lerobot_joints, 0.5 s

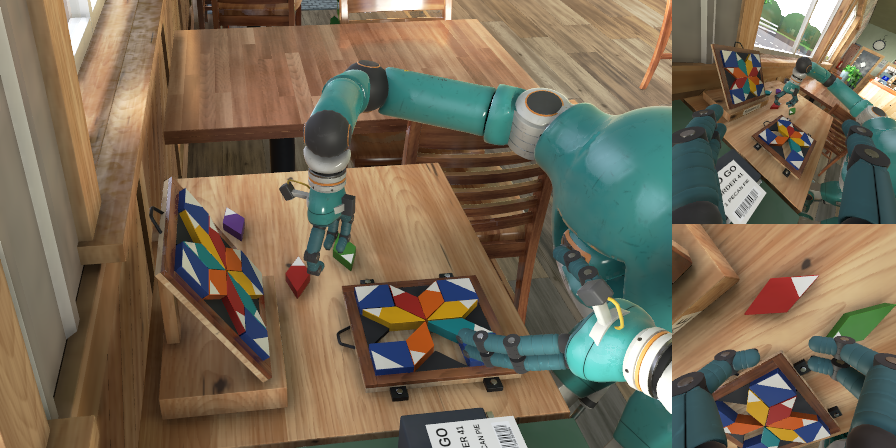R joints 111 70 -63 103 -83 97 15, 525 -200 57, 0 1 -100, -71 -70 -1, 47, tips 0 -33 130, 12 32 131, -12 32 131. L joints 67 60 27 99 121 -91 84, 490 251 298, 20 -96 -21, -90 -26 35, 126, tips 0 75 145, 12 -74 147, -12 -74 147. Torso joints 317. Base. Camera 919 747 801, -33 -77 -55, -92 39 1
{"right_j1.pos": 111.1, "right_j2.pos": 70.4, "right_j3.pos": -62.6, "right_j4.pos": 103.3, "right_j5.pos": -83.3, "right_j6.pos": 97.5, "right_j7.pos": 14.8, "right_grip.pos": 38, "right_thumb_x.pos": 0.0, "right_thumb_y.pos": -32.7, "right_thumb_z.pos": 129.6, "right_index_x.pos": 11.5, "right_index_y.pos": 31.9, "right_index_z.pos": 130.9, "right_middle_x.pos": -11.5, "right_middle_y.pos": 31.8, "right_middle_z.pos": 131.1, "left_j1.pos": 67.5, "left_j2.pos": 60.4, "left_j3.pos": 27.0, "left_j4.pos": 99.2, "left_j5.pos": 121.5, "left_j6.pos": -90.7, "left_j7.pos": 83.9, "left_grip.pos": 100, "left_thumb_x.pos": 0.0, "left_thumb_y.pos": 75.1, "left_thumb_z.pos": 145.4, "left_index_x.pos": 11.5, "left_index_y.pos": -74.1, "left_index_z.pos": 146.5, "left_middle_x.pos": -11.5, "left_middle_y.pos": -74.1, "left_middle_z.pos": 146.5, "t1.pos": 317.0, "forward.pos": 0.0, "left.pos": 0.0, "turn_left.pos": 0.0}

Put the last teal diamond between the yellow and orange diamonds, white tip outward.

{"right_j1.pos": 111.4, "right_j2.pos": 71.2, "right_j3.pos": -66.0, "right_j4.pos": 78.4, "right_j5.pos": -86.1, "right_j6.pos": 96.5, "right_j7.pos": 15.4, "right_grip.pos": 38, "right_thumb_x.pos": 0.0, "right_thumb_y.pos": -33.0, "right_thumb_z.pos": 129.6, "right_index_x.pos": 11.5, "right_index_y.pos": 32.0, "right_index_z.pos": 130.8, "right_middle_x.pos": -11.5, "right_middle_y.pos": 31.9, "right_middle_z.pos": 131.0, "left_j1.pos": 67.9, "left_j2.pos": 60.7, "left_j3.pos": 26.9, "left_j4.pos": 99.0, "left_j5.pos": 121.6, "left_j6.pos": -90.8, "left_j7.pos": 84.1, "left_grip.pos": 100, "left_thumb_x.pos": 0.0, "left_thumb_y.pos": 75.2, "left_thumb_z.pos": 145.4, "left_index_x.pos": 11.5, "left_index_y.pos": -74.1, "left_index_z.pos": 146.5, "left_middle_x.pos": -11.5, "left_middle_y.pos": -74.1, "left_middle_z.pos": 146.5, "t1.pos": 314.6, "forward.pos": -0.3, "left.pos": -0.1, "turn_left.pos": 0.0}
